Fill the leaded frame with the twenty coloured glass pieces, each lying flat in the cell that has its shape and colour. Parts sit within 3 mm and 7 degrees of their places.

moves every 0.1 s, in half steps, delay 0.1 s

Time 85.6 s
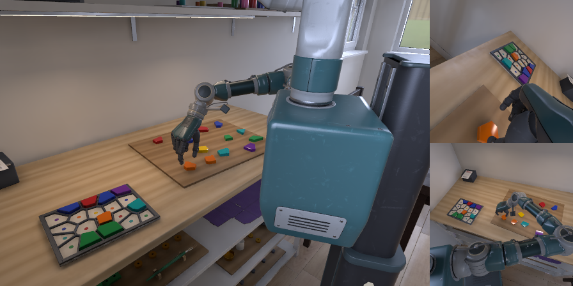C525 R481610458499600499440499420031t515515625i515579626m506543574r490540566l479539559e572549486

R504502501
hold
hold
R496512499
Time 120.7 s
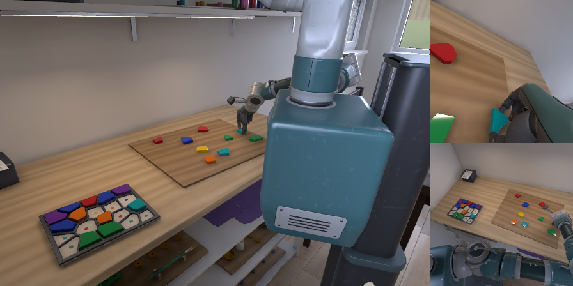C525 R532618542499600501475499597021t515521624i515571625m506544573r490540564l479539558e601539471

R482448475502488501500m500500497r500500497l501500497
R466452451500480500500t501509499m500500497r500500497
R449466426500474500500m500500497r500500497
R438482415500470500500m500500497r500500497l500500498
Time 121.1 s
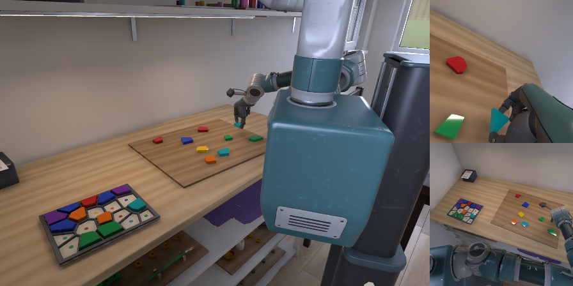C525 R527608535498600502466498594020t515522624i515571625m506544569r490540561l480539555e604536469

R437492411500468500500e500502500
R435498409498468499500m500500497r500501497l500501498e495506506
R436500408498468499500e492508509
R436500408500470500500m500500497l500501499e487508513
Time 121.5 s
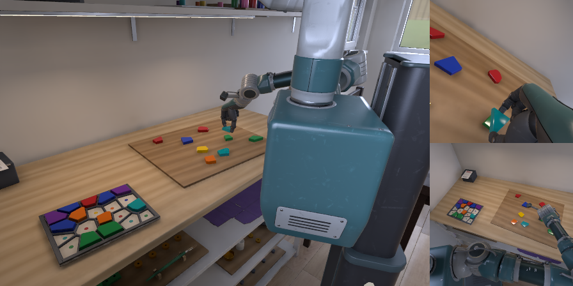C525 R514607516499600501445498584020t515522624i515571625m506544566r491540558l479540553e604536468

R436498408500470500500e484508516
R435500409499468502500m500501498r499501499l500501499e475510521
R435500409499468502500e470512524
R436500408498470499500e463516529
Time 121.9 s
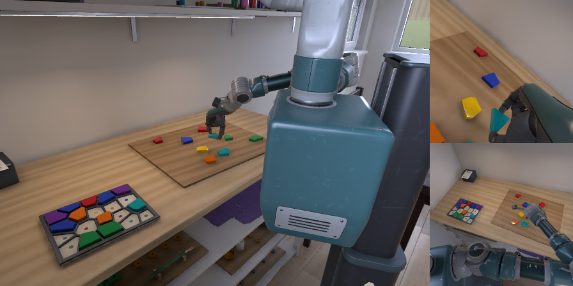C525 R501607497498600501427498569021t515522624i515571625m506544563r490541557l479541552e601538471

R436500408498470499500
R435498409500468500500r500502499l500501500
R438500409500468500500
R438500409500470500500
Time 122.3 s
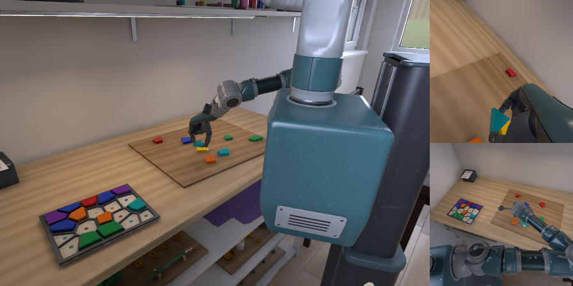C525 R487607478499600501414498550021t515522624i515571625m506545563r490542556l478542551e591542478

R436500408499470502500
R436500408499470502500
R439498407500468500500
R438498409500468500500
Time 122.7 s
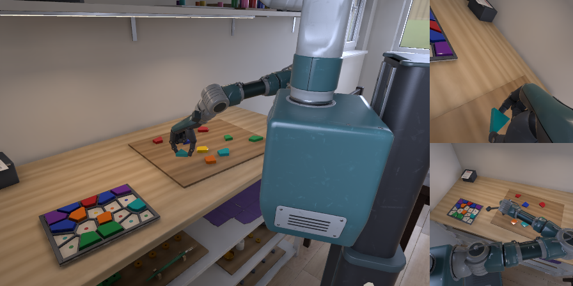C525 R474607459498600501405498530021t515522624i515571625m506545563r490543556l478542551e576548485

R438498409500470500500
R438500409500470500500
R438498406500470500500
R439498407500470500500e396528494
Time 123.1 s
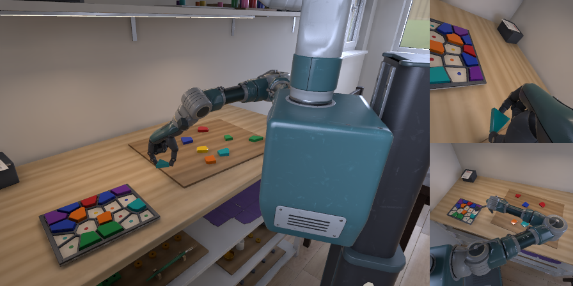C525 R460607440499600501400499507021t515522624i515571625m506545563r490543556l478542551e554556488

R439500407500468500500e398520488
R438500409499468502500
R438498409499470502500
R439498407500470500500
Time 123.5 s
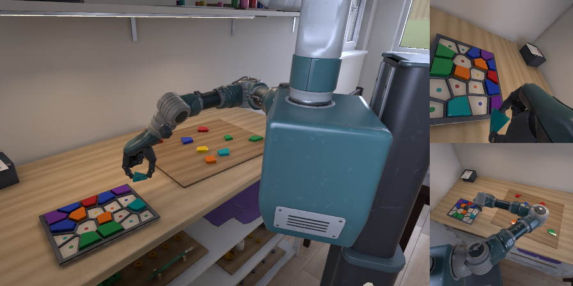C525 R447607421499600500401499484021t515522624i515571625m506545563r490543556l478542551e531562486

R439498407500470500500
R441500409500470500500e409508456
R439500410499470502500e415502452
R438502409499468502500
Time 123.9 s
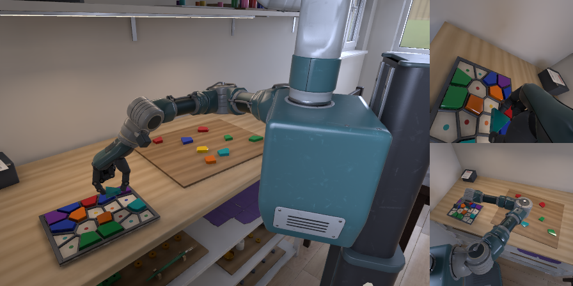C525 R434607402500600500407500463021t515522624i515571625m506545563r490543556l478542551e510565477

R439506410500468500500
R441510412500470500500
R449516421499474502500
R457520433500478503500
